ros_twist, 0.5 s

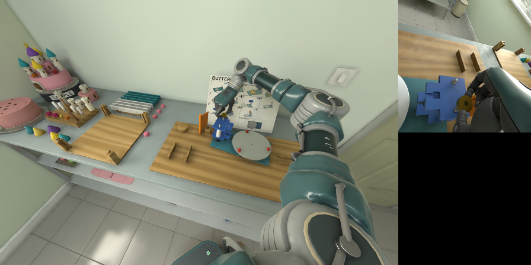R 516 -393 145, -1 0 -100, -12 99 0, 11, tips 18 28 106, 17 64 108, 6 45 63, -10 42 56, -22 42 51. Base. Head -29 46. Camera 125 -45 561, 61 -33 -72, -48 -88 0

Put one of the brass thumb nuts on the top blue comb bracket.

twist: {linear: {x: 0.003, y: -0.001, z: -0.010}, angular: {x: 0.01, y: 0.02, z: 0.00}}
gripper: {position: 0.000}
thumb: {thumb_x: 0.000, thumb_y: 0.000, thumb_z: 0.000}
index: {index_x: 0.000, index_y: 0.000, index_z: 0.000}
middle: {middle_x: 0.000, middle_y: 0.000, middle_z: 0.000}
ring: {ring_x: 0.000, ring_y: 0.000, ring_z: 0.000}
little: {little_x: 0.000, little_y: 0.000, little_z: 0.000}
cmd_vel: {linear: {x: 0.000, y: 0.000}, angular: {z: 0.000}}
head: {pan: 0.00, tilt: 0.00}
